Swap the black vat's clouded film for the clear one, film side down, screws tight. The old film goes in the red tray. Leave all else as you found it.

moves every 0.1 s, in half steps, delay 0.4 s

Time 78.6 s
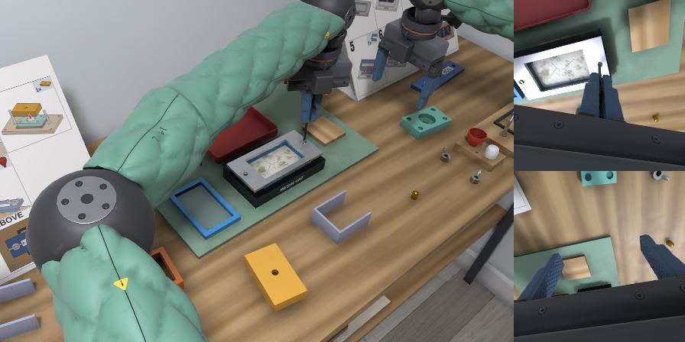C545 R577636447500600500563500422100e693600401 L531640429500600500598500521004e466592320

L499500496500480500500
L499500496500462500500
L499500496500452500500
L501500496500450500500
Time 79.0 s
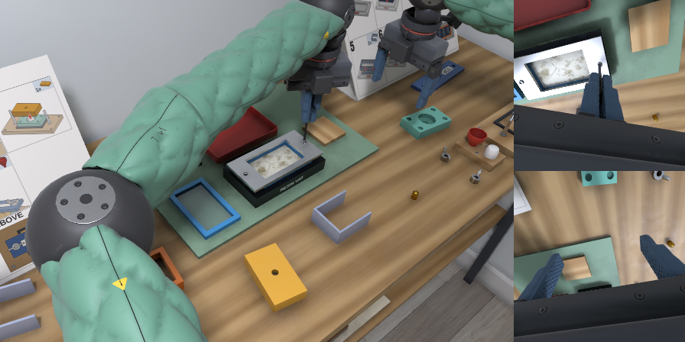C545 R577636448500600500563500422100e693600401 L531640429500600500598500522004e465592320

L501500496500450500500
L499500496500452500500
L499500496500450500500
L499500496500450500500
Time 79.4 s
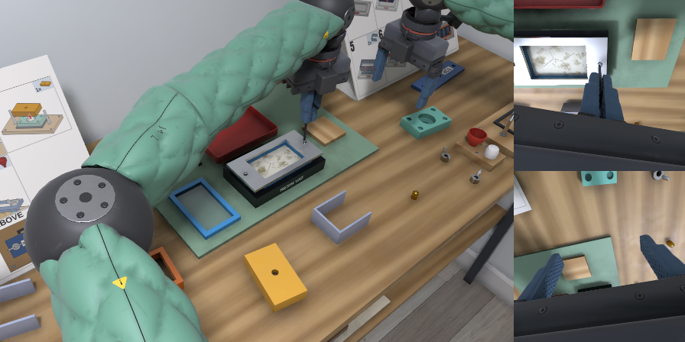C545 R577636448500600500563500422100e693600401 L531640429500600500588500548004e465591320

L501500496500450500500
L502500498500452500500
L502500498500450500500
L499500496500450500500
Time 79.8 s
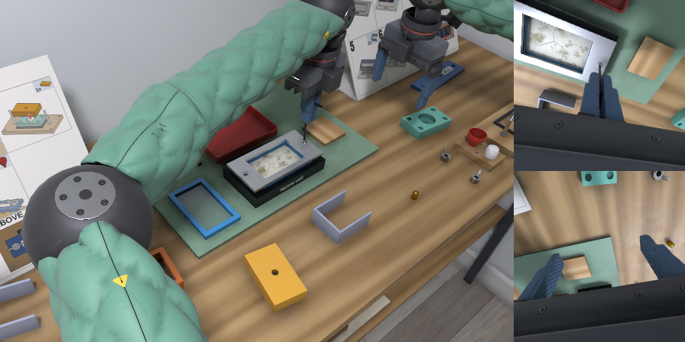C545 R577636448500600500563500422100e693600401 L531640429500600500564500577004e465590320

L499500496500450500500e512500506
L499500496500454500500
L502502498500470500500
hold
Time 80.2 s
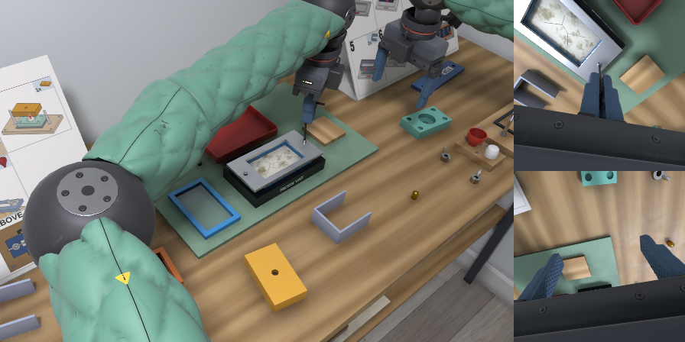C545 R577636448500600500563500422100e693600401 L531640429500600500533500595004e466589319

L502504498
L499506496
L499506496
hold
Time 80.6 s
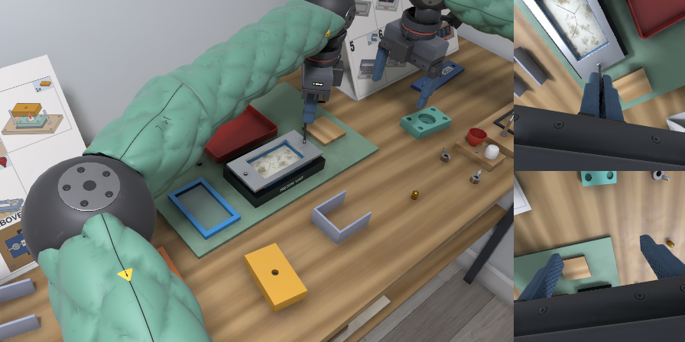C545 R577636447500600500563500422100e693600401 L531640428500600500507500600004e466587319

hold
L501500496500454500500
L501500496500408500500
L502500498500392500500
L502500498500394500500
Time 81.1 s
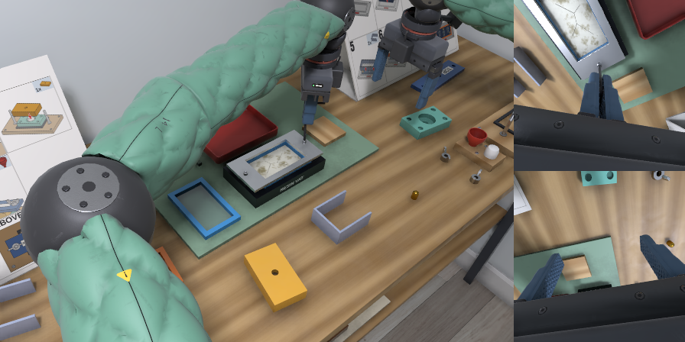C545 R577636448500600500563500422100e693600401 L531641429500600500507500600004e466587319

L502494498500424500500
L501488496
L499488496
L499492496502502500500
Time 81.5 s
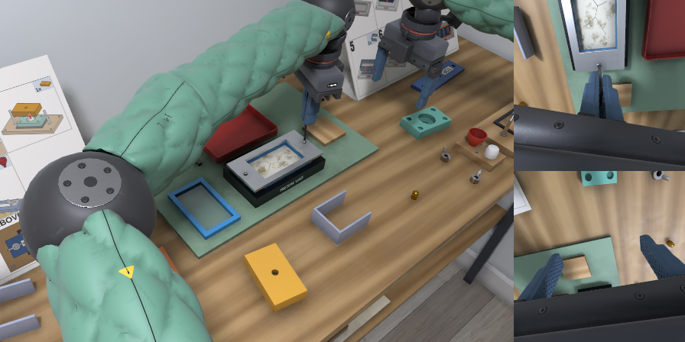C545 R577636448500600500563500422100e693600401 L531641429500600500454500589004e467585319

L500496498500536500500e512512509
L500496498500580500500
L499496496500602500500
L499498496500606500500
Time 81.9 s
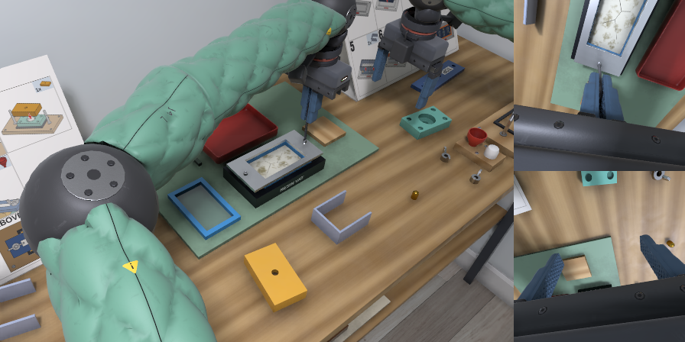C545 R577636448500600500563500422100e693600401 L531640428500600500428500569004e467583319

L499496496500606500500
L500496498500606500500
L500496498500610500500
L500498498500610500500
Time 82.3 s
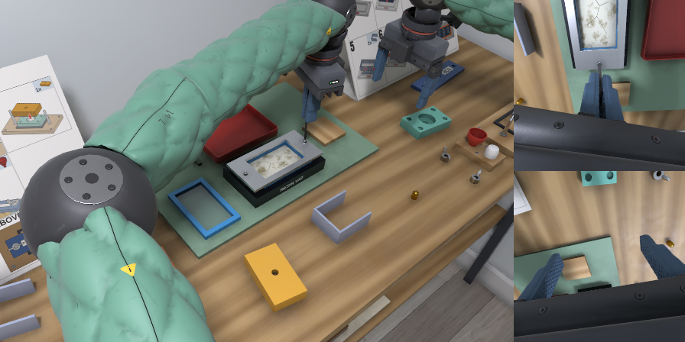C545 R577636448500600500563500422100e693600401 L531640428500600500470500595004e466585319

L499496496500610500500
L499498496500608500500
L500498498500588500500
L500498498500548500500
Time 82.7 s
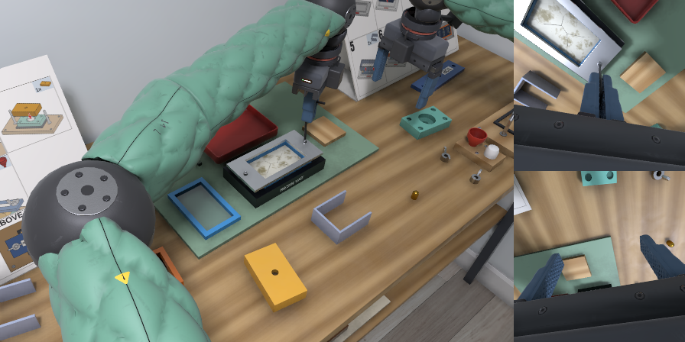C545 R577636448500600500563500422100e693600401 L531640429500600500549500587004e466589319

L499500496
L499500496
L500502498500500500500e512508508
L500504498e515506511
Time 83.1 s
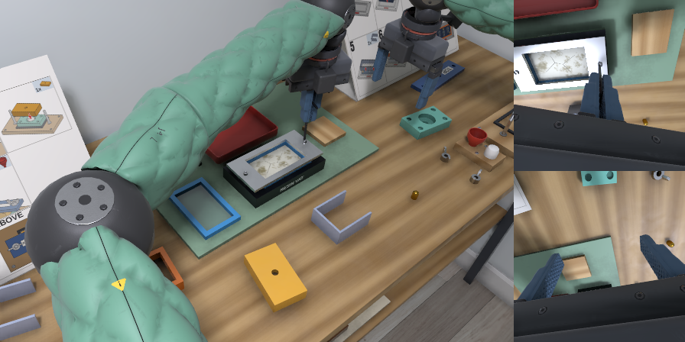C545 R577636448500600500563500422100e693600401 L531640429500600500596500527004e465593320

L502506498
hold
hold
hold
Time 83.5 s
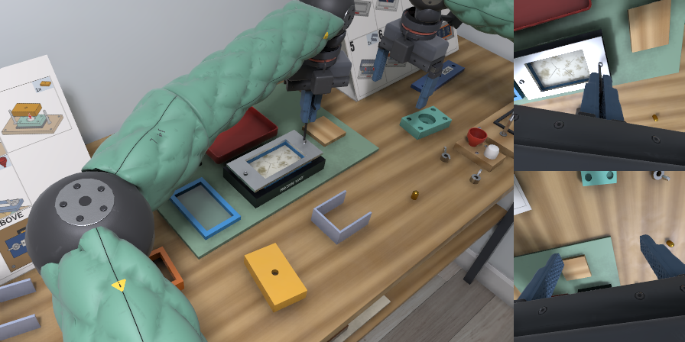C545 R577636447500600500563500422100e693600401 L531640429500600500598500522004e465593320

hold
L499502496
L499500496
hold
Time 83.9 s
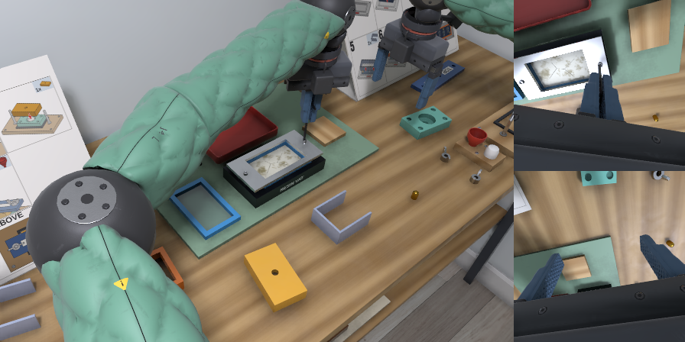C545 R577636447500600500563500422100e693600401 L531640429500600500598500521004e466592320

L500500498500496500500
L500500498500480500500
L501500496500460500500
L501500496502452500500
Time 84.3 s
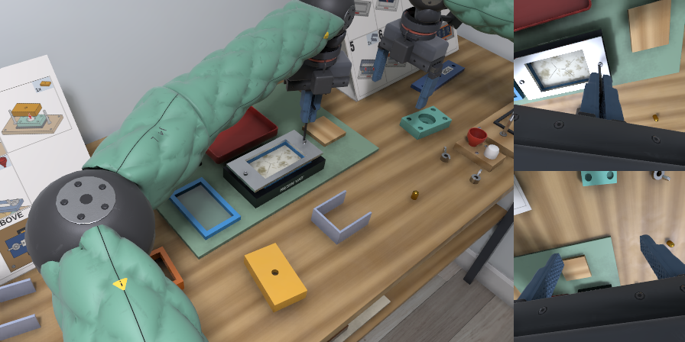C545 R577636448500600500563500422100e693600401 L531640429500600500598500521004e465592320

L499500496502452500500
L499500496500450500500
L500500498500452500500
L502500498500450500500
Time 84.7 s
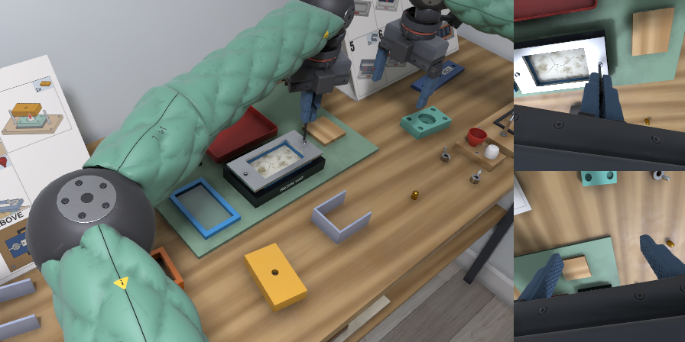C545 R577636448500600500563500422100e693600401 L531640429500600500593500536004e465592320

L501500496500450500500
L499500496500450500500
L499500496500452500500
L500500498500450500500
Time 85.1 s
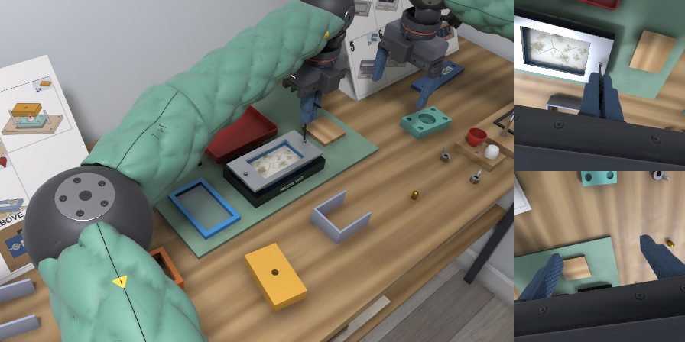C545 R577636448500600500563500422100e693600401 L531640429500600500574500567004e465590320

L502500498500450500500
L501500496500450500500
L499500496500454500500
L500500498500472500500
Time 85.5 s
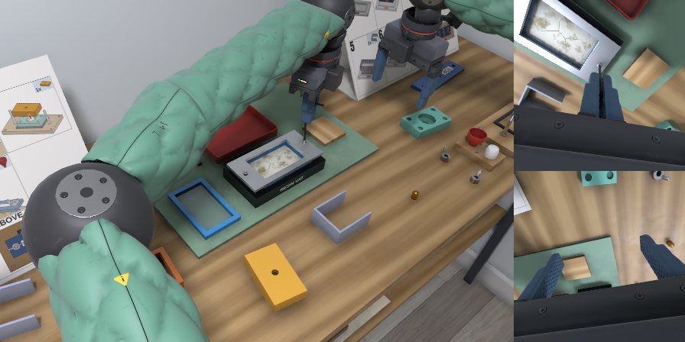C545 R577636448500600500563500422100e693600401 L531640428500600500545500589004e466589319

L500502498500490500500
L499504496
L499506496
hold
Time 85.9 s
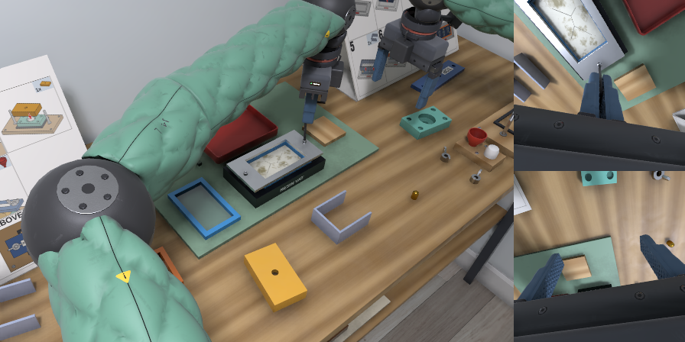C545 R577636448500600500563500422100e693600401 L531640428500600500511500599004e466588319

hold
hold
L500504498
L500504500
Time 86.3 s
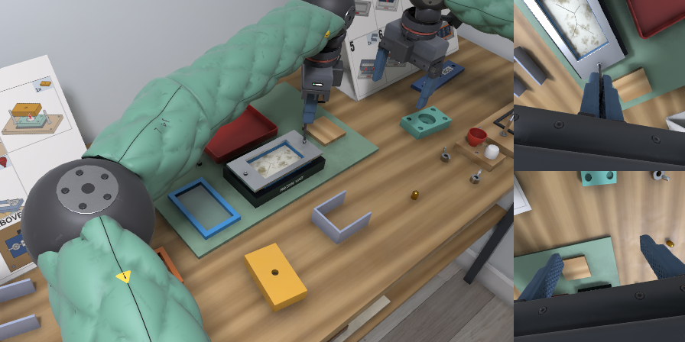C545 R577636447500600500563500422100e693600401 L531640428500600500507500600004e466588319

L498502498
hold
L499502494
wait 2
L501502496
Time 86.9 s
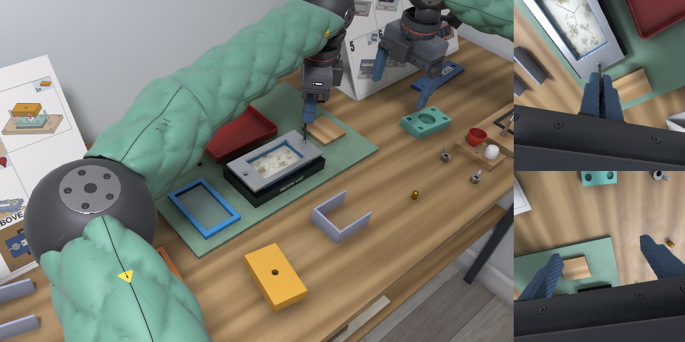C545 R577636448500600500563500422100e693600401 L531640429500600500507500600004e466588320

hold
L503502497
L502502498
L502502500
L500502500
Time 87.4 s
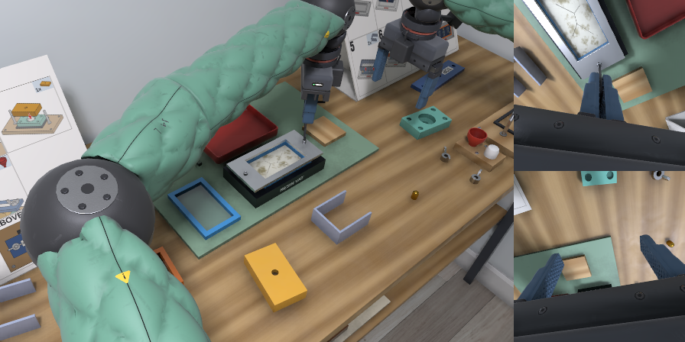C545 R577636448500600500563500422100e693600401 L531640428500600500507500600004e466588319

L498502498
L497504497
L499504496
L499506496
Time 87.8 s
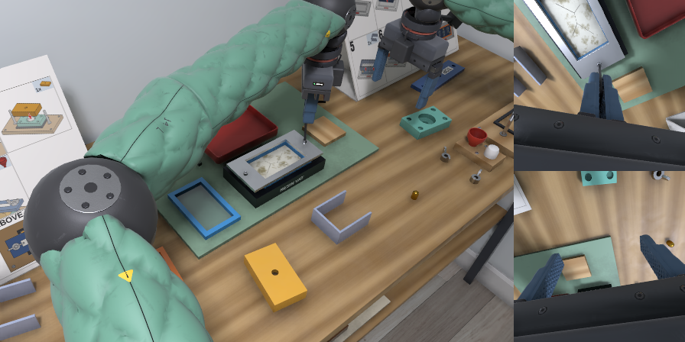C545 R577636447500600500563500422100e693600401 L531640429500600499507501600004e466588320

hold
L499508496
hold
hold
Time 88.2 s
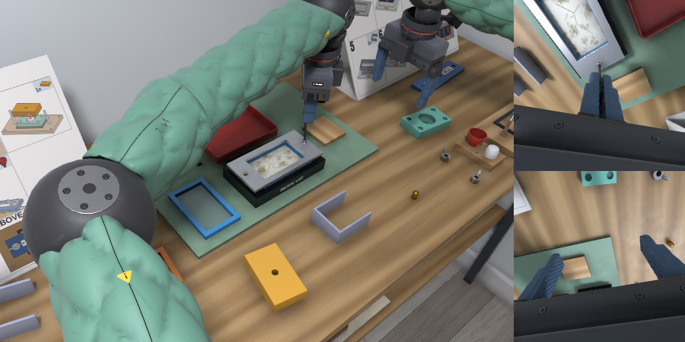C545 R577636447500600500563500422100e693600401 L531640429500600500507500600004e466588319

L500504498
L500500498
hold
L499500496502496500500
L499500496502478500500
L499500496500460500500e514500509
L502500498500452500500
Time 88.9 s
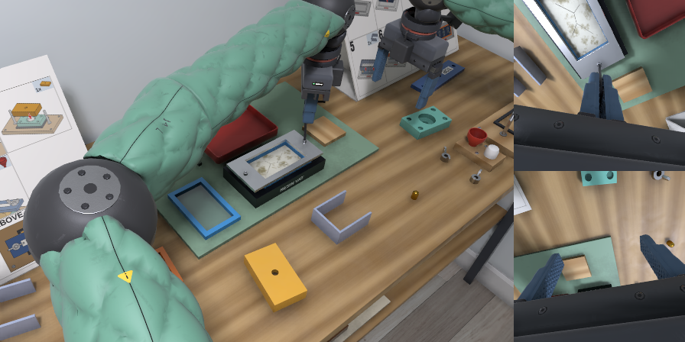C545 R577636448500600500563500422100e693600401 L531640429500600499507501600004e466588320

L502500498500450502500
L500500498500450500500
L500500498500452500500
L500500498500450500500
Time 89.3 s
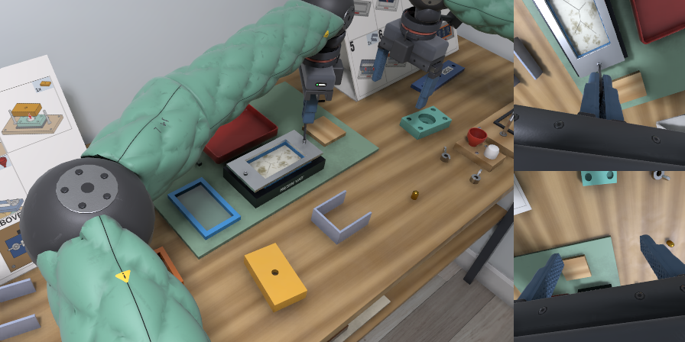C545 R577636447500600500563500422100e693600401 L531640429500600500492500600004e466587319

L500500498502450500500
L500500498502450500500
L500500498500452502500
L502500498500452502500
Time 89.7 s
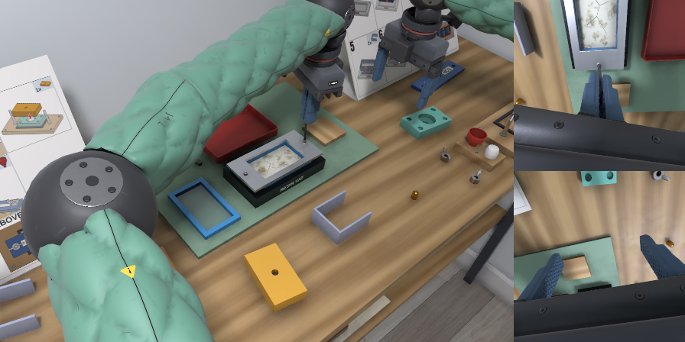C545 R577636448500600500563500422100e693600401 L531640429500600500456500590004e467585319

L502500498502450500500
L500500498502450500500
L500500498500454500500
L500500498500472500500
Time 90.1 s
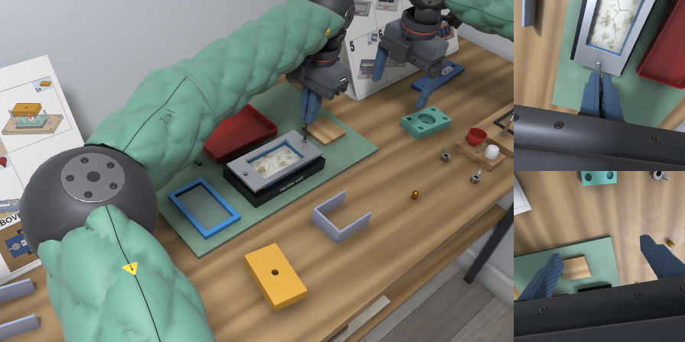C545 R577636447500600500563500422100e693600401 L531640429500600499427500568004e467583319

L500502498
L500504498
L500506498502498502500
hold
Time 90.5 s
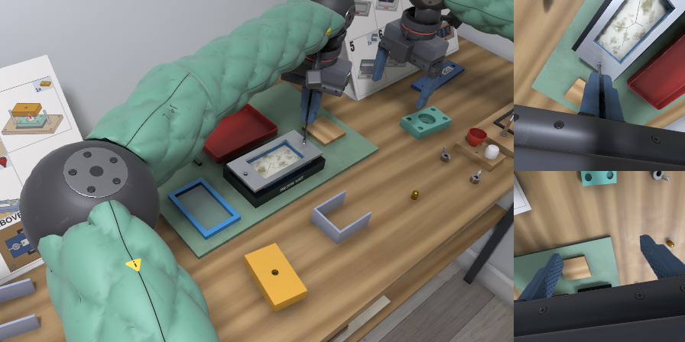C545 R577636447500600500563500422100e693600401 L531640429500600499407500538004e468582319

hold
L500506498500500500500
hold
hold
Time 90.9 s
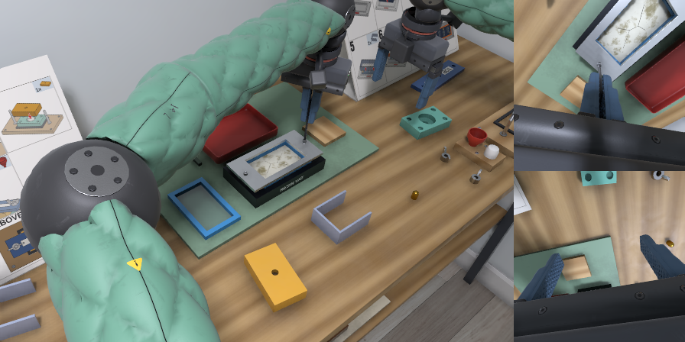C545 R577636447500600500563500422100e693600401 L531640429500600500406500534004e468581319

L500496498
L500484498
L500474498
L501470496500508500500
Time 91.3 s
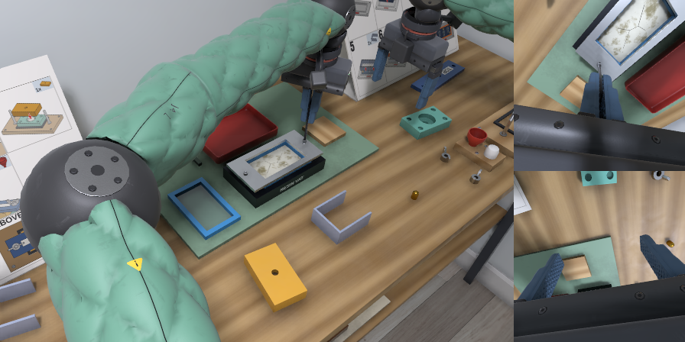C545 R577636448500600500563500422100e693600401 L531640429500600500406500534004e468581319

L501480496500546500500e512510509
L501492496500584500500e511518512
L500498498500602500500
L500498498500606500500
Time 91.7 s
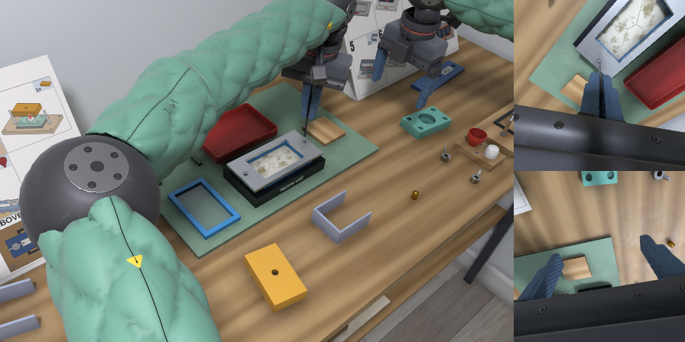C545 R577636448500600500563500422100e693600401 L531637429500600500406500534004e468580318

L499498496500604500500
L499498496500606500500
L501496496500606498500
L500496498500608500500
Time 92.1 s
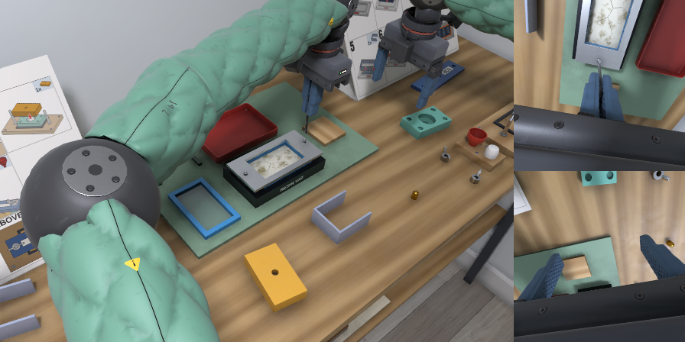C545 R577636448500600500563500422100e693600401 L531636429500600500445500584004e468581318

L500498498500606500500
L500498498500606500500
L499496496500608500500
L499496496500608500500
